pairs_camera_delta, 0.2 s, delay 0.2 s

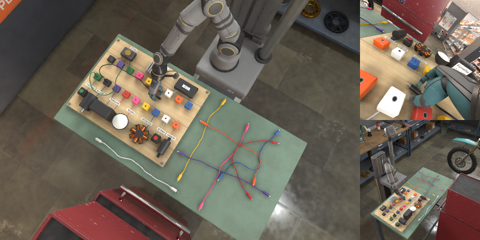R -108 -116 1209, 15 37 92, -66 73 -19, 14, tips 13 20 104, 13 57 105, 5 37 62. Base. Camera 1159, 0 -24 -97

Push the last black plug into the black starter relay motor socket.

position x=+0 y=+1 z=+2 grip=-7 thumb thumb_x=+0 thumb_y=+4 thumb_z=+0 index index_x=+0 index_y=-6 index_z=+0 middle middle_x=-1 middle_y=+1 middle_z=-1 | base forward=+0 left=+0 turn_left=+0.0
